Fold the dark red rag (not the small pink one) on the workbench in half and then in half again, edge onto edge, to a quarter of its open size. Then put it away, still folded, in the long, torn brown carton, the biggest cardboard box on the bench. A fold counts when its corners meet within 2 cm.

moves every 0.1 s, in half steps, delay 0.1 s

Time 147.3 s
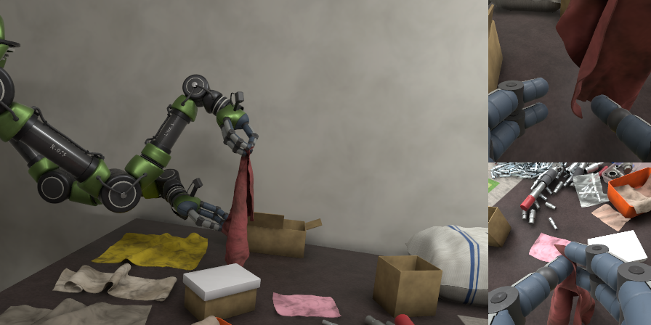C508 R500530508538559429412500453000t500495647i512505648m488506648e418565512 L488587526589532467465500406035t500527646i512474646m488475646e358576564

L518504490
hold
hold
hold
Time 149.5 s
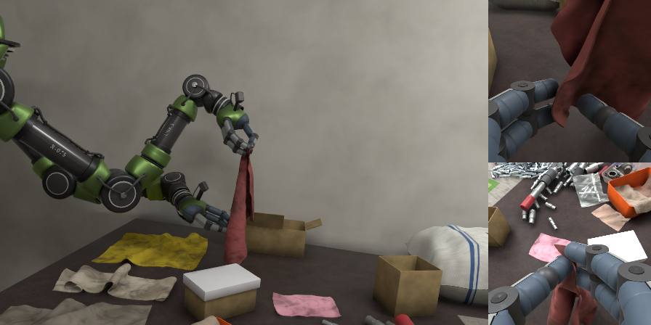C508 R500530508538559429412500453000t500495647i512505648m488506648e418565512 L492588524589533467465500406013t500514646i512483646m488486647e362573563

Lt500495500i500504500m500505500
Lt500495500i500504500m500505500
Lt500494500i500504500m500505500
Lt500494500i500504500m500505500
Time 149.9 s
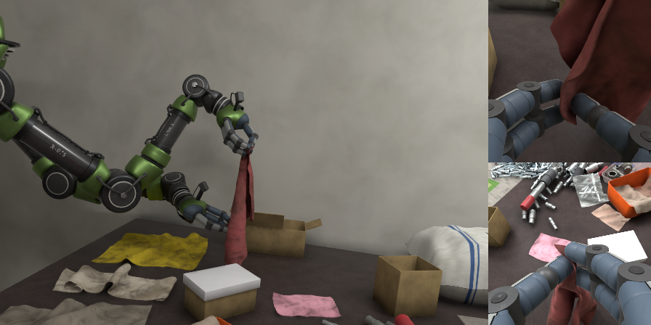C508 R500530508538559429412500453000t500495647i512505648m488506648e418565512 L492588524589533467465500406002t500509646i512488646m488491647e362573563

Lt500494500i500504500m500505500
Li500505500m500507499
Lt500497499i500505500m500505499
Li500505500m500503498
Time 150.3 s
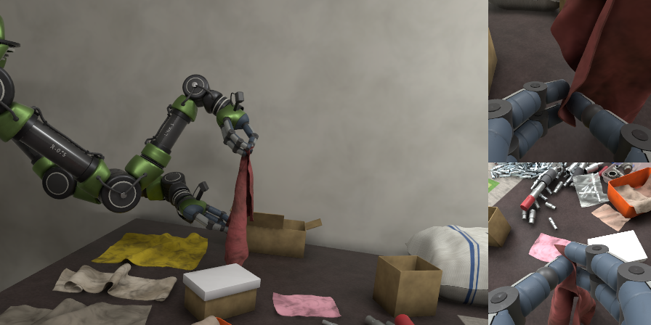C508 R500530508538559429412500453000t500495647i512505648m488506648e418565512 L492588524589533467465500406000t500506647i512492647m488492648e362573563

Li500506500m500503498
Li500506499
Lt500493497i500503498m500506498
Lt500489495i500505497m500509497
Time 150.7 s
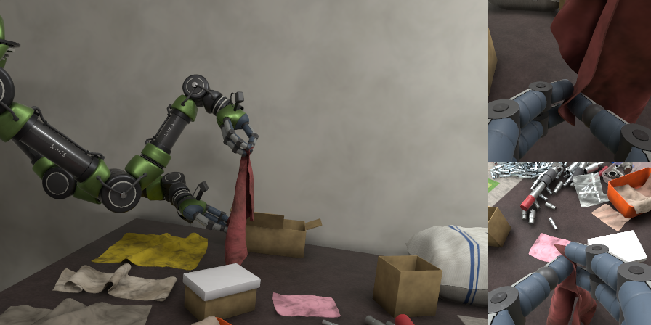C508 R500530508538559429412500453000t500495647i512505648m488506648e418565512 L492588524589533467465500406000t500507647i512495648m488493648e362573563

Lt500486494i500507496m500511496
Lt500487494
hold
hold
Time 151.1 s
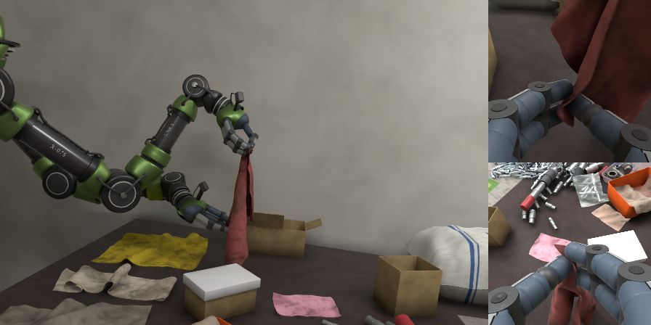C508 R500530508538559429412500453000t500495647i512505648m488506648e418565512 L492588524589533467465500406000t500505647i512494647m488493648e362573563

hold
R520506503504490503500 L489484501503498510500
R542514506506478506500 L481472503507496521500
R561520507509468509500 L474460503509494529500
R565522510509464509500 L471458505510494531500
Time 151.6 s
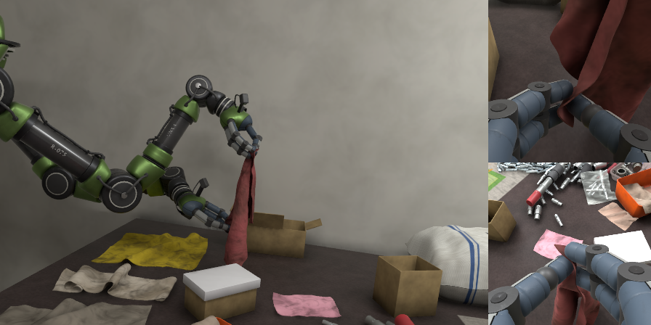C508 R505531509541562433415499447000t500495647i512505648m488506648e419564511 L490586525587539469466500406000t500505647i512494647m488493648e362573563

R567524509511464508500 L471456505509494534500
R565524510511464508500 L472456506509492534500
R564526508511464508500 L474454507509492534500
R561528507512464509500 L474456507509492534500
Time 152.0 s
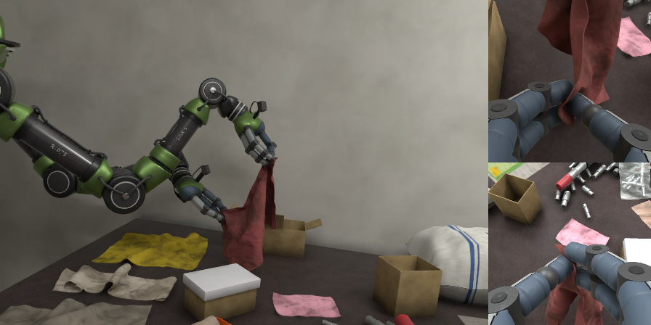C508 R516536510551567446428499431000t500495647i512505648m488507648e423563505 L485580526578557475470500405000t500505647i512494647m488493648e363572562

R559532508510464510500 L478450505509494534500
R555534509511462512500 L481450503509494536500
R551540511509460513500 L486446503511496540500
R546544509508460514500 L489444504510496543500
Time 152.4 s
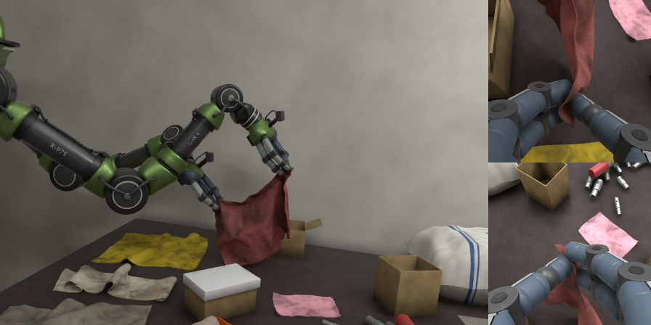C508 R527542512556574462444499417000t500495647i512505648m488507648e427561499 L482572527566572482474500403000t500505647i512494647m488493648e368566561

R544550510509460516500 L490438503511496544500
R542552511507460517500 L492438502511494544500
R542552511509460516500 L494436501510494543500
R540550510508462514500 L495440503509494541500
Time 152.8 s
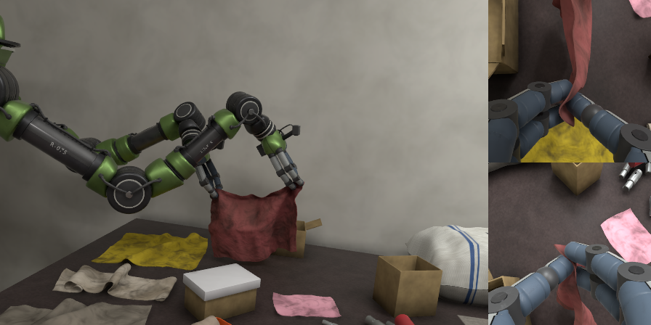C508 R535551513555580478465499406000t500495647i512505648m488507648e431559493 L480563527546588489477500403000t500505647i512494647m488493648e378551559

R526534506506472511500 L493456504506496528500
R514516504
R501504502 L494492501501500506500
hold
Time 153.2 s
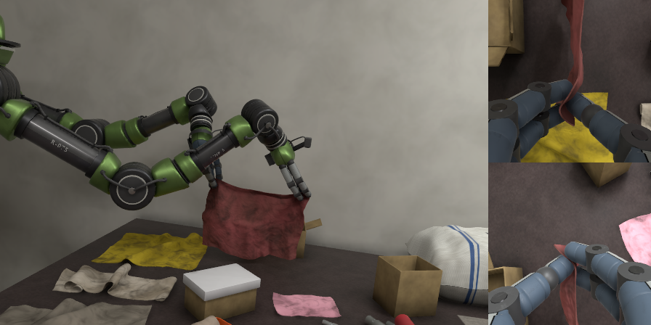C508 R540557515553584489479500402000t500495647i512505648m488507648e434555489 L480557528532594493479500402000t500505647i512494647m488493648e385535557

hold
hold
hold
hold
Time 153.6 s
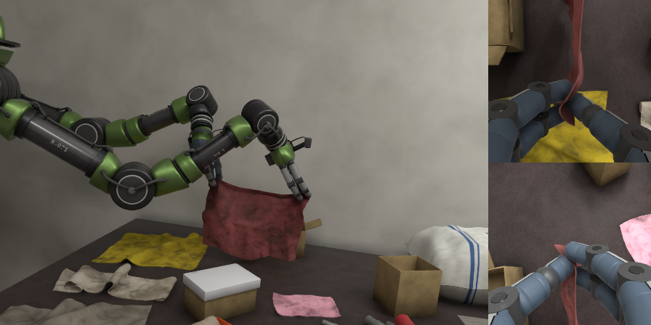C508 R540557515553584489479500402000t500495647i512505648m488507648e434555489 L480557528531595493478500402000t500505647i512494647m488493648e385534557

hold
hold
hold
hold
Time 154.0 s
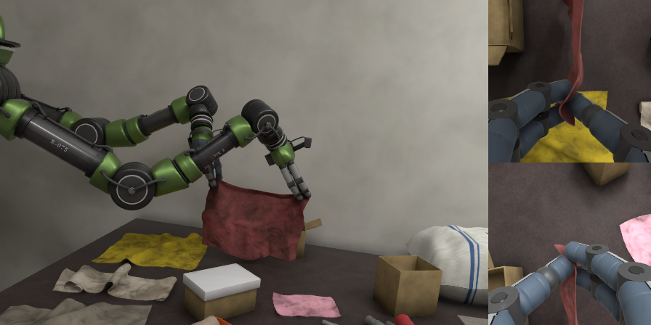C508 R540557515553584489479500402000t500495647i512505648m488507648e434555489 L480557528531595493478500402000t500505647i512494647m488493648e385534557

hold
hold
hold
hold
hold
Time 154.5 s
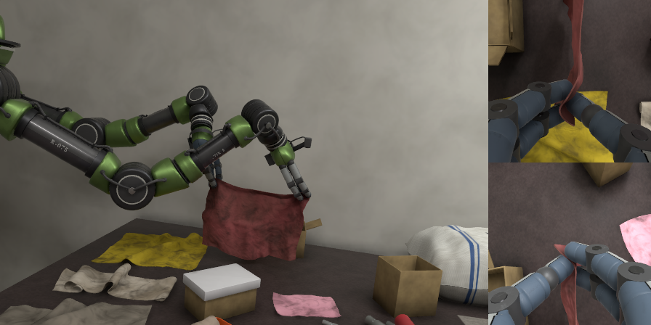C508 R540557515553584489479500402000t500495647i512505648m488507648e434555489 L480557528531595493478500402000t500505647i512494647m488493648e385534557

hold
R503498514501500502500 L503498514500500496500
R510498526 L508500527499500494500
R516500537502500504500 L512502539498500492500
R516500541500500504500 L514502542497500490500
R516500541 L513502541499500489500
